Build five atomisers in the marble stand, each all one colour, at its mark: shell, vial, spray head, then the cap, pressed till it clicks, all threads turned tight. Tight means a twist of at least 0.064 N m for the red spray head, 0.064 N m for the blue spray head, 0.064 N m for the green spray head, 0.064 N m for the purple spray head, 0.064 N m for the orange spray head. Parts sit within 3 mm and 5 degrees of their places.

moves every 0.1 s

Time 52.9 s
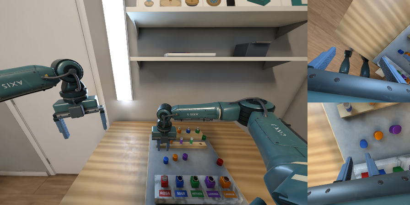C524 R513609350499600500600501498032e584543324 L440564327500600501592500540109e399523265

R501500555
R501501553
R500504549
R500509538
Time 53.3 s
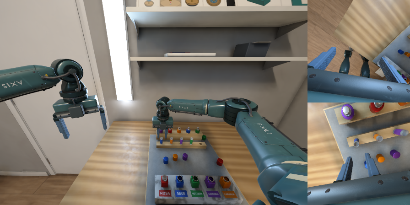C524 R514610372499600500600501498032e575545328 L440564327500600501592500540109e399523265

R500514524
R499513512
R500506504
hold
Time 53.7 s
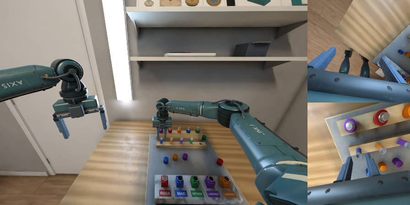C524 R514614377499600500600501498032e571548329 L440564327500600501592500540109e399523265

R500500499500500500500
hold
R499503500
R500509500
R500512500
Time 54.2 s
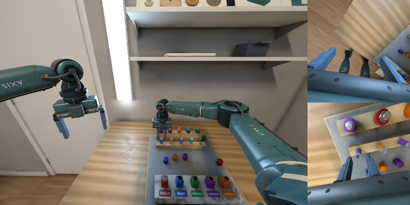C524 R514616377499600500600501498032e571549329 L440564327500600501592500540109e399523265

R500511500
R500507500
R500503500
hold
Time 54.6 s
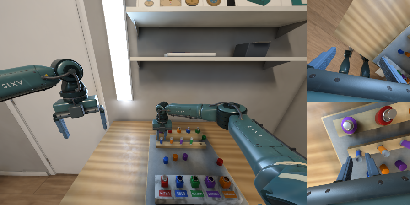C524 R514619377499600500600501498032e571550329 L440564327500600501592500540109e399523265

hold
R500500500500500500477
hold
hold
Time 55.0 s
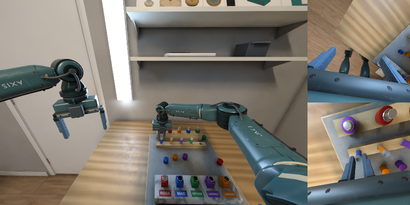C524 R514619377499600500600501498016e571550329 L440564327500600501592500540109e399523265

hold
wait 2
R500499500
R500492500500500500504
R500484500
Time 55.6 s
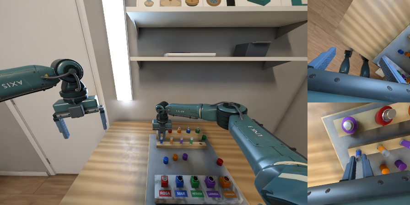C524 R514618377499600500600501498015e571549329 L440564327500600501592500540109e399523265

R500478500
R501475498e503487499
R503473487e511483496
R506474475e520487493
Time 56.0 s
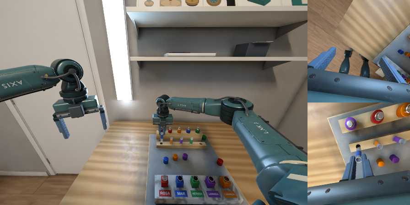C524 R515607374499600500600501498015e574544328 L440564327500600501592500540109e399523264

R509479464e526490490
R511486458
R512492455
R511495454
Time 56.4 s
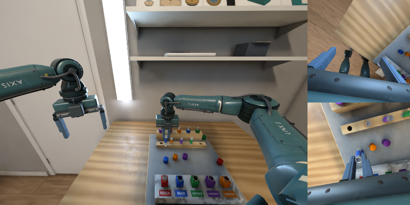C524 R519600357499600501600501498015e586540323 L440564327500600501592500540109e399523265

R511496454
R512497454
R512498454
R511499454
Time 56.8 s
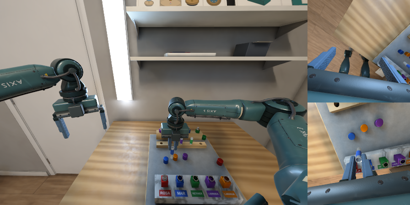C524 R524599336499600501600501498015e596541317 L440564327500600501592500540109e399523265

R510500457e515498488
R510500461
R508501469
R505501479
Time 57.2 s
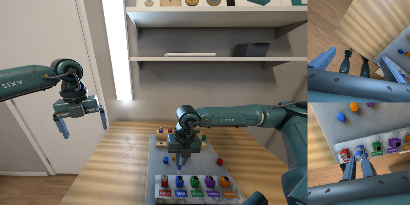C524 R528599319499600501600501498015e602541312 L440564327500600501592500540109e399523265

R502500490
R501500497
hold
hold
hold
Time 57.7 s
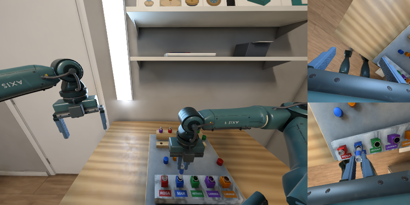C524 R528599316500600500600500498015e603542311 L440564327500600501592500540109e399523265

R499502500
R499504500
R500505500
R500505500
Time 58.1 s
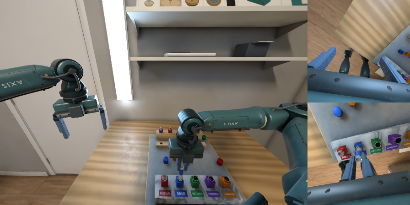C524 R528601316500600500600500498015e603542311 L440564327500600501592500540109e399523265

R500505500
R500505500
R500503500501500500500
hold
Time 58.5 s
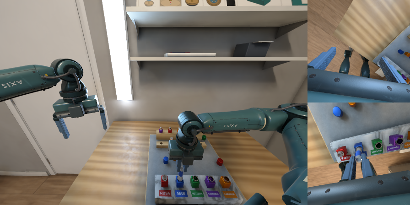C524 R528602316500600501600500498015e603543311 L440564327500600501592500540109e399523265

hold
R500507500
R500515500
R500523501
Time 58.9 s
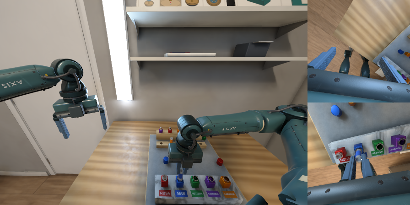C524 R528607317500600501600500498015e603544312 L440564327500600501592500540109e399523265

R500527501
R500523500
R500514499
R500507499
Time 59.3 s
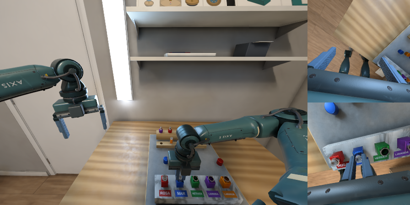C524 R528616317500600501600500498015e602547313 L440564327500600501592500540109e399523265

R500502500
hold
hold
R500500500500500500517
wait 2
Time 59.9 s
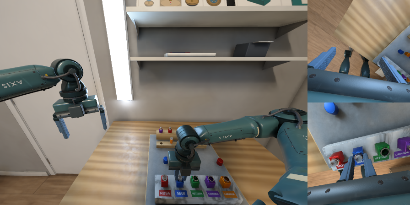C524 R528616317500600501600500498027e602547313 L440564327500600501592500540109e399523265

R500500500
R500494501
R501483503
R507480513
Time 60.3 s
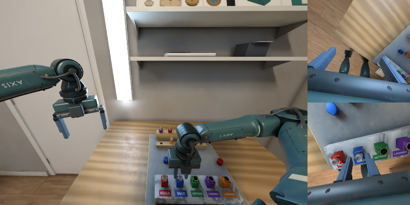C524 R529612317500600501600500498032e603546312 L440564327500600501592500540109e399523265

R516485529
R522492540
R524497544
R525499544500500500500e507498492
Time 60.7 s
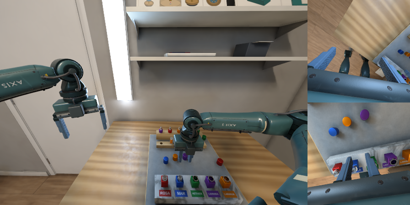C524 R537608333499600501600501498032e608546307 L440564327500600501592500540109e399523265

R525500544
R525500545
R525501544
R524500544
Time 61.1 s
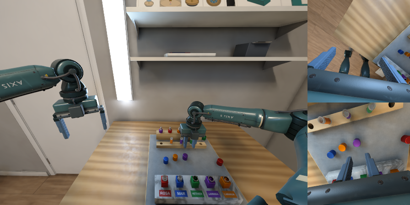C524 R549608352499600501600501498032e608546306 L440564327500600501592500540109e399523265

R524500544
R523503542500500499500
R521508539
R516513530
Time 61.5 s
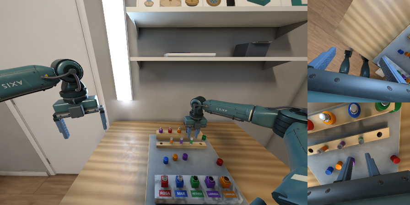C524 R560609371499600500600501498032e604546311 L440564327500600501592500540109e399523265

R509516518e492500506
R504514508
hold
hold
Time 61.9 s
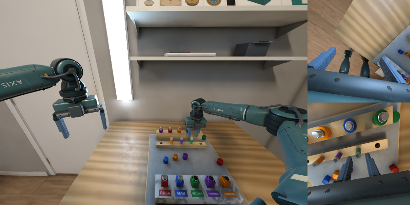C524 R562614376500600500600500498032e602546313 L440564327500600501592500540109e399523265

hold
hold
R499506500
R500511500
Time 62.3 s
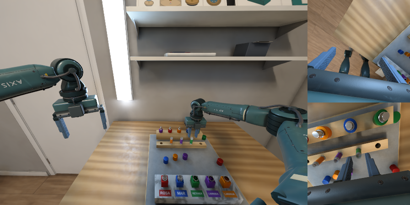C524 R562615376500600501600500498032e601547313 L440564327500600501592500540109e399523265

R500512500
R500510500
R500505500
hold
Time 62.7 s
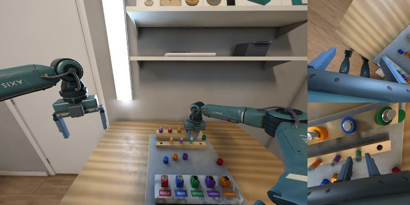C524 R562619376500600500600500498032e601548313 L440564327500600501592500540109e399523265

hold
R500500500500500500477
hold
hold
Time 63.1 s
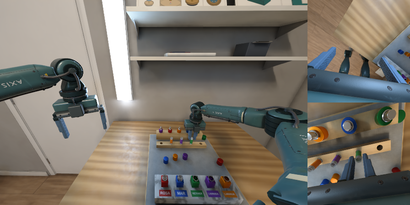C524 R562619376500600501600500498021e601548313 L440564327500600501592500540109e399523265

hold
hold
hold
R500496500
R500489500500500500504
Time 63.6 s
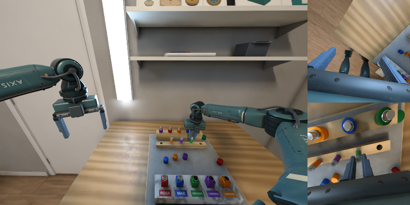C524 R562618376500600500600500498015e601548313 L440564327500600501592500540109e399523265

R500482500
R500476500
R498473493
R494472482
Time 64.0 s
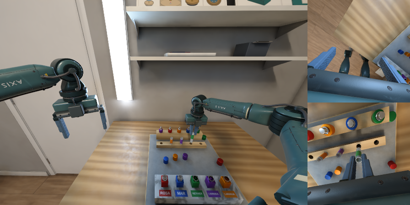C524 R562608374500600501600501498015e603545312 L440564327500600501592500540109e399523265

R492476470
R489483461
R488489456
R487493455
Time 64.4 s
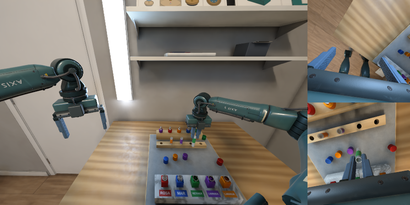C524 R556600356500600501600500498015e610545305 L440564327500600501592500540109e399523265

R487496455
R487497454
R487498453
R487499454
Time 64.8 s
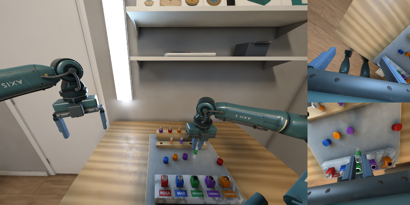C524 R550598336500600501600500498015e615546298 L440564327500600501592500540109e399523265

R487500455
R488501458
R490501465
R493500474
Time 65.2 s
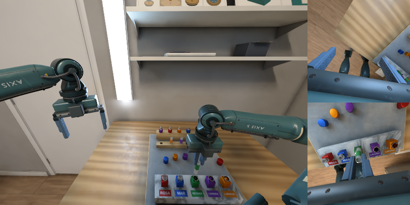C524 R546599319500600501600500498015e616547295 L440564327500600501592500540109e399523265

R495500484
R498500494
hold
hold
R500501500
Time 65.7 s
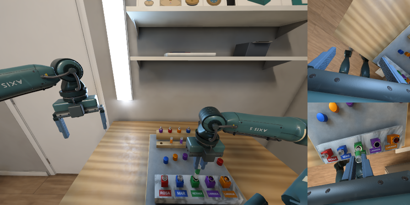C524 R545598316500600500600500498015e616547295 L440564327500600501592500540109e399523265

R500503500
R500505500
R500505500
R500505500501500499500
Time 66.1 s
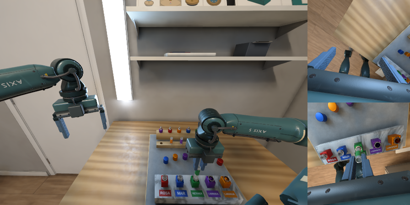C524 R545600316500600500600500498015e616547295 L440564327500600501592500540109e399523265

R500505500
R500504500500500500500
hold
hold
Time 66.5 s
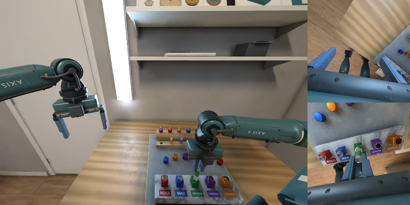C524 R545602316501600501600499498015e616547296 L440564327500600501592500540109e399523265

R499507500
R499515500
R500523500
R500527500
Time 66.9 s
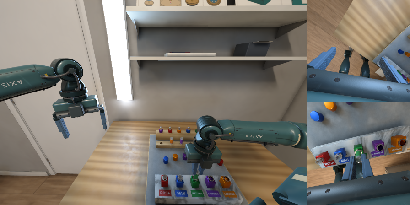C524 R545608316501600501600499498015e616548296 L440564327500600501592500540109e399523265

R500523500e500501502
R500515500e499499503
R500507500
hold
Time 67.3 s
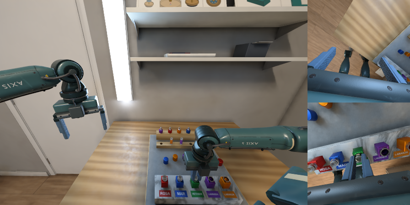C524 R545616316501600501600499498015e616549297 L440565327500600501592500540109e399523265

hold
R500500500
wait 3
R500500500500500500517
hold
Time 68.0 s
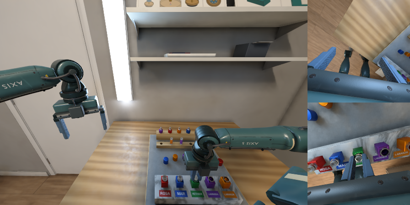C524 R545616316501600501600499498022e616549297 L440565327500600501592500540109e399523265

hold
hold
R500498500
R500492500
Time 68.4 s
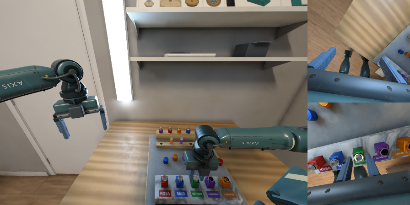C524 R545615316501600501600499498032e616549297 L440565327500600501592500540109e399523265

R500488508
R501488526
R501490543
R500494551
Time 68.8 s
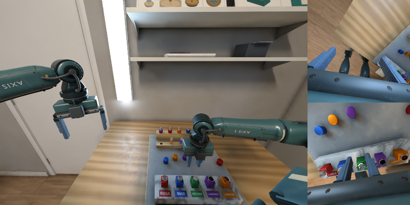C524 R545610330501600501600499498032e614548299 L440565327500600501592500540109e398523265

R500497554
R501499555500500501500
R501500555e481496520
R501500554e478496522
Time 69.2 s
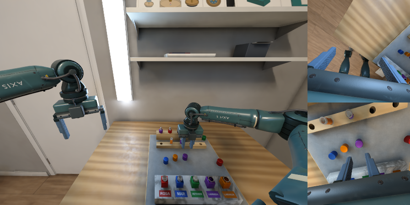C524 R545610354499600500600501498032e606547308 L440565327500600501592500540109e398523265

R501500553e476497522
R501504550e475498521
R501507542e477500518
R501513527e484504512
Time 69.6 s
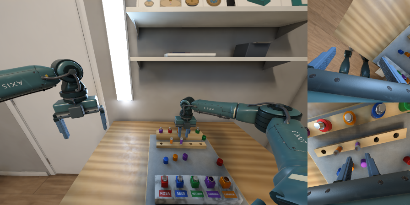C524 R546611374499600500600501497032e596546317 L440565327500600501592500540109e399523265

R501514513
R500508505
hold
R500500500500500500500
hold
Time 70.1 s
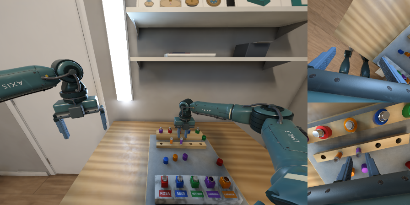C524 R546615376499600500600501498032e594547319 L440565327500600501592500540109e399523265

R500502500
R500508500
R500512500
R500511500
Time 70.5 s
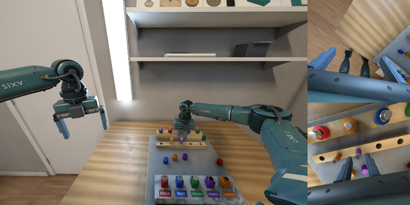C524 R546618376499600500600501497032e593548319 L440565327500600501592500540109e399523265

R500508500
R500504500
hold
hold
R500500500500500500477
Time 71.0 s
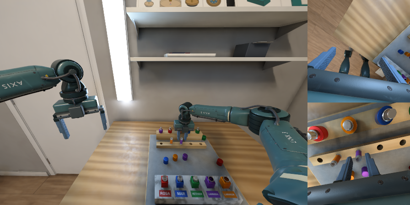C524 R546620376499600500600501498032e593549319 L440565327500600501592500540109e399523265

hold
hold
hold
hold
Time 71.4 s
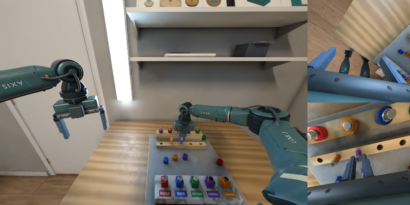C524 R546620376499600500600501497015e593549319 L440565327500600501592500540109e399523265

hold
hold
R500494500500500500504
R500486500
R500479500
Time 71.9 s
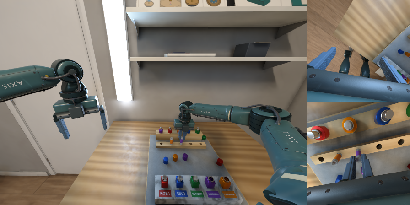C524 R546617376499600500600501498015e593548319 L440565327500600501592500540109e399523265

R500475499
R503473490
R506473478
R509478466
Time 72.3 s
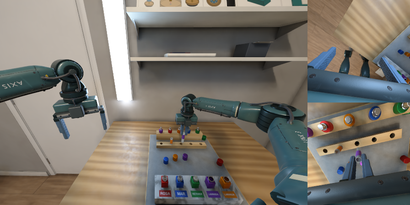C524 R547605371499600501600501498015e598545316 L440565327500600501592500540109e399523265

R510485459
R511491455
R512494454
R512496453
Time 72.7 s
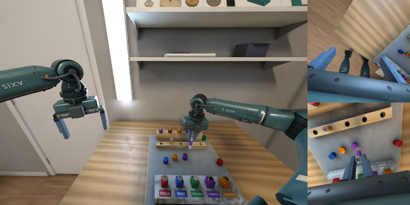C524 R552600352499600501600501498015e610546304 L440565327500600501592500540109e399523265

R512497453
R511499454
R511500454
R511500456
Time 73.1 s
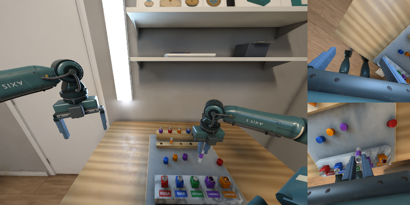C524 R557599331500600501600500498015e620548290 L440565327500600501592500540109e399523265

R510500458
R508500467
R506500477e506507480
R503501487
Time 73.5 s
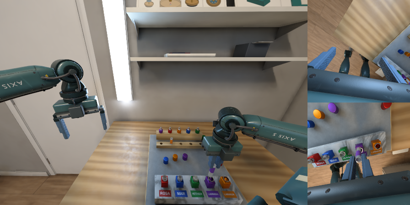C524 R560599318500600501600500498015e625551278 L440565327500600501592500540109e399523265

R501500496
hold
hold
hold
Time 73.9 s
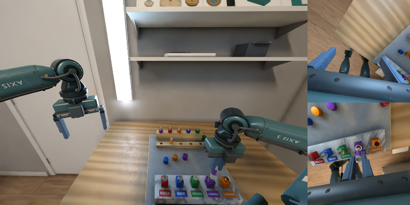C524 R561599315500600500600500498015e625551277 L440564327500600501592500540109e399523265

R500502500
R500504500
R500505500
R500505500
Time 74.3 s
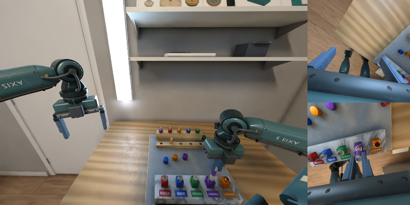C524 R561601315500600500600500498015e625551277 L440564327500600501592500540109e399523265

R500505500
R500505500
R500500500
hold
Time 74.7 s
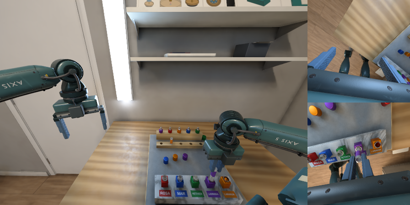C524 R561602315500600500600500498015e625551277 L440564327500600501592500540109e399523265

hold
hold
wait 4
R500499501
R500500501
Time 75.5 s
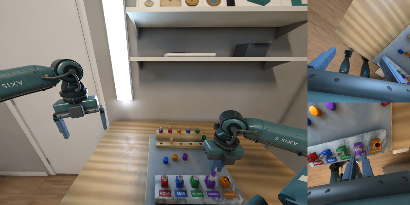C524 R561601316500600500600500498015e625551277 L440564327500600501592500540109e399523265

R500503500
R500505500
R500503500
hold
